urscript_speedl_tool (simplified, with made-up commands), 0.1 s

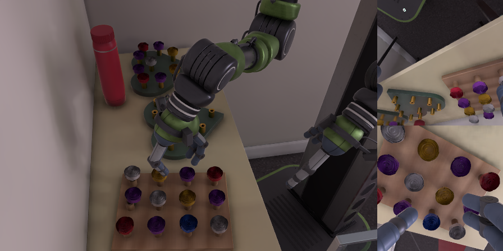R -22 576 457, 1 100 1, 84 -1 54, 50, tips 0 -34 146, 12 33 147, -12 33 147. L 249 578 472, -36 91 21, -51 0 -86, 126, tips 0 75 145, 12 -74 147, -12 -74 147. Base. Camera 744, 0 71 70, 100 0 0

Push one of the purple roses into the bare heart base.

right: speedl(in_tool([-0.077, -0.162, 0.124, 0.05, 0.06, -0.22]), a=5)
right: rq_move(153)
right: set_thumb([0.000, 0.000, 0.000])
right: set_index([0.000, 0.000, 0.000])
right: set_middle([0.000, 0.000, 0.000])
left: speedl(in_tool([0.000, 0.000, 0.000, 0.00, 0.00, 0.00]), a=5)
left: rq_move(0)
left: set_thumb([0.000, 0.000, 0.000])
left: set_index([0.000, 0.000, 0.000])
left: set_middle([0.000, 0.000, 0.000])
set_base([0.000, 0.000, 0.00])
